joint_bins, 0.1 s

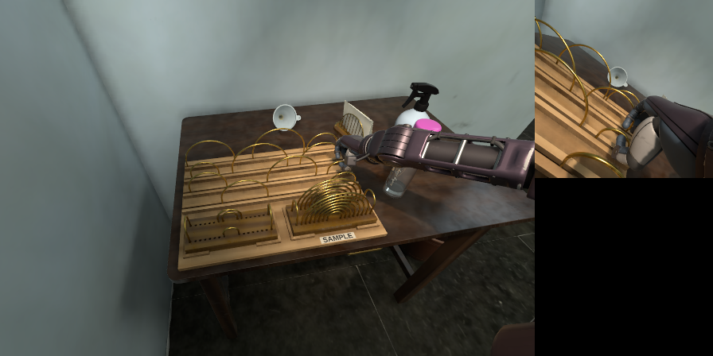R joints 100 67 -119 100 49 -30 65, 570 -301 803, 21 12 -97, 98 -3 21, 5, tips 14 27 90, 15 53 92, 5 37 62, -8 34 55, -18 32 50. Torso joints 524. Base. Head -12 46. Camera 130 -19 1247, 68 -14 -72, -20 -98 0

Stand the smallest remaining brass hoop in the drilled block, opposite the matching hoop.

127 128 128 128 127 128 129 0 128 128 128 128 128 128 128 128 128 128 128 128 128 128 128 128 128 128 128 128 128
